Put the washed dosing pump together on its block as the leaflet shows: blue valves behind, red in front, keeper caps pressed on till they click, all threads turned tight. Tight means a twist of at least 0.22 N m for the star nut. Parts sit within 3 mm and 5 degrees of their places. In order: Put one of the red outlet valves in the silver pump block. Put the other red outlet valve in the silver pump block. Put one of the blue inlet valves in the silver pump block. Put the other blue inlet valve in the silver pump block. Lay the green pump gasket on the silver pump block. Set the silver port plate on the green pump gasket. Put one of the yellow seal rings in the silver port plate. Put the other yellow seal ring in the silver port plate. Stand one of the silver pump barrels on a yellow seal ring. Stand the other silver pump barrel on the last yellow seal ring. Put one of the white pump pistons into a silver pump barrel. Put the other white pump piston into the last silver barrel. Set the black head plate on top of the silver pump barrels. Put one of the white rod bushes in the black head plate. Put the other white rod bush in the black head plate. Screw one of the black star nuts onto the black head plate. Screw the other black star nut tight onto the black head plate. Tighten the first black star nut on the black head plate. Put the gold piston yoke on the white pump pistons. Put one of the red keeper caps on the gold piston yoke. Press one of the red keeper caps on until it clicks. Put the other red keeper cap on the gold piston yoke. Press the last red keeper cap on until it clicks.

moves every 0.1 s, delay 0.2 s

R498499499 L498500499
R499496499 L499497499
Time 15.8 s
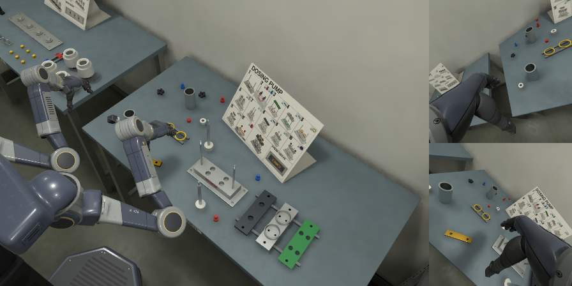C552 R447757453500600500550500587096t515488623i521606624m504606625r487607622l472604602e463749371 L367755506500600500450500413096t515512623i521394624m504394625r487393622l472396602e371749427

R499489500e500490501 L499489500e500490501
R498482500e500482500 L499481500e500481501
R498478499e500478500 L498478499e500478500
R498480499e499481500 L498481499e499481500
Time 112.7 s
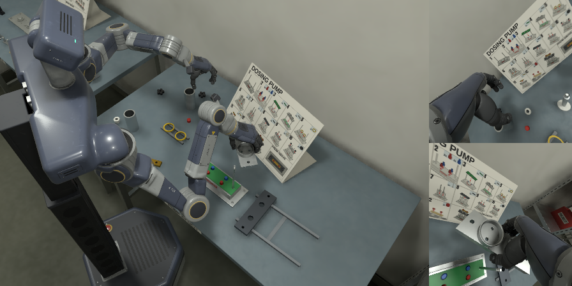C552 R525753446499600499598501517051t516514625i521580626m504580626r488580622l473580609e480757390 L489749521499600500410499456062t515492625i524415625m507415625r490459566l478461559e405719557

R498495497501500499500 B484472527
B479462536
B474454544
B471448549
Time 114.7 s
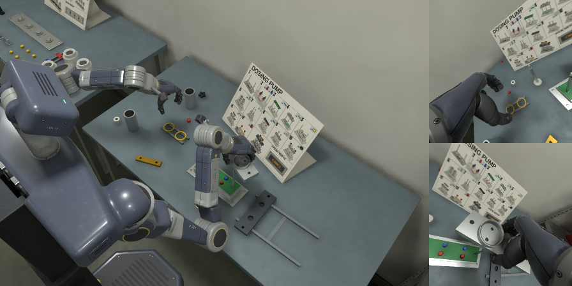C552 R518752432500600500586500550051t515514625i521580626m504580626r488581622l473580609e494757364 L457749491499600500431499428062t515492625i524415625m507415625r490459566l478461559e366719496

hold
R494494502500498500500
R488494506500496500500
R481495512500494500500
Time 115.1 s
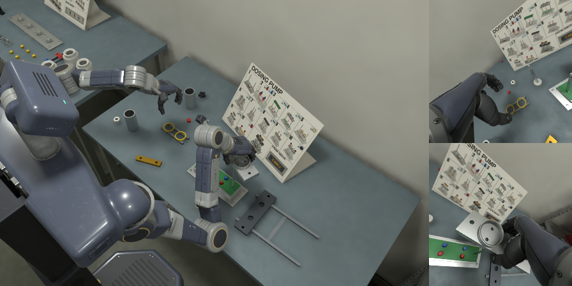C552 R518753433500600500586500550051t515514625i521580626m504580626r488581622l473580609e494757364 L458749491499600500431499428062t515492625i524415625m507415625r490459566l478461559e367719496

R476496516500493500500
R473499519500490500500
R473501520501488499500
R478504515501488500500
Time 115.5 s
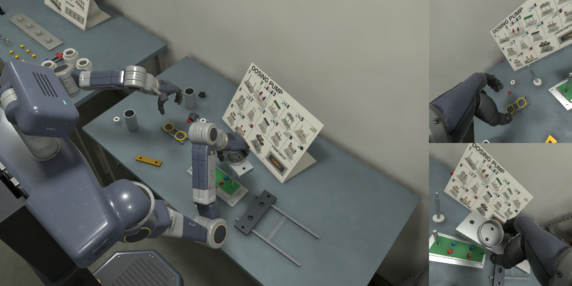C552 R511753437500600500582501557051t515514625i521580626m504580626r488581622l473580609e493757368 L458749491499600500431499428062t515492625i524415625m507415625r490459566l478461559e366719496

R485504509500490500500
R492504503500492500500
R497503500501495500500
R499504498501498500500
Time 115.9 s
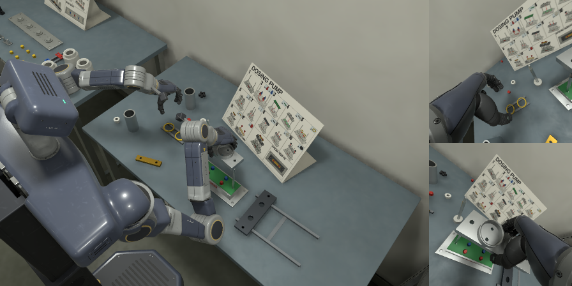C552 R502756445500600500571500570051t515514625i521580626m504580626r488581622l473580609e491758370 L457749491499600500431499428062t515492625i524415625m507415625r490459566l478461559e366719496

R499504499e499503494
Re501500496
R499496499500500500500
hold
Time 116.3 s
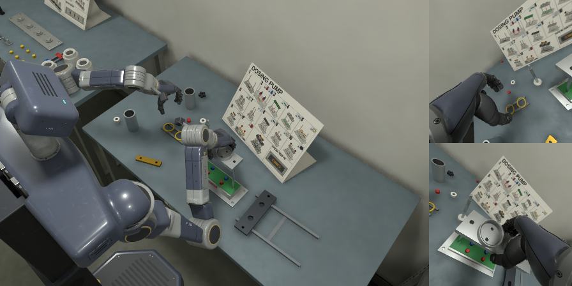C552 R501760445500600500568500574051t515514625i521580626m504580626r488581622l473580609e489760367 L457749491499600500431499428062t515492625i524415625m507415625r490459566l478461559e366718496

R499495498
R499495498
hold
hold
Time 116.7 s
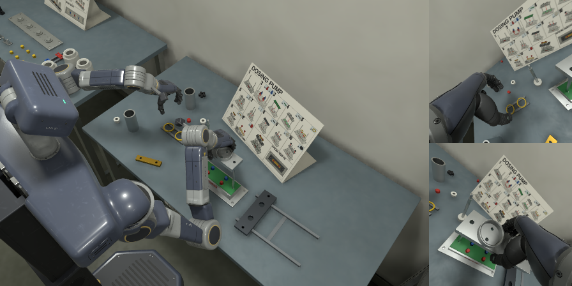C552 R502761445500600500568500574051t515514625i521580626m504580626r488581622l473580609e489760367 L457749491499600500431499428062t515492625i524415625m507415625r490459566l478461559e366718496

hold
hold
R499495498
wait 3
R499494498499499501500
R499494498499499502500
R500495499499499502500
R499496499499499502500
